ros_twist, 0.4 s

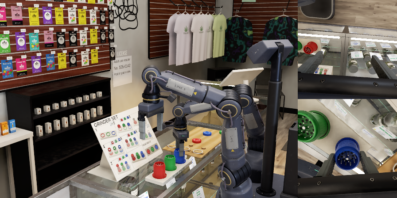R 408 52 75, 0 0 -100, 70 -71 0, 55. L 308 472 323, 0 0 -100, 0 100 0, 110. Base. Camera -368 1510 748, 54 -81 -23, -83 -55 0

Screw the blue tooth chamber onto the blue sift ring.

right_twist: {linear: {x: 0.000, y: 0.000, z: 0.007}, angular: {x: 0.00, y: 0.00, z: 0.02}}
right_gripper: {position: 0.068}
left_twist: {linear: {x: 0.000, y: 0.000, z: 0.000}, angular: {x: 0.00, y: 0.00, z: 0.00}}
left_gripper: {position: 0.110}
cmd_vel: {linear: {x: 0.000, y: 0.000}, angular: {z: 0.000}}
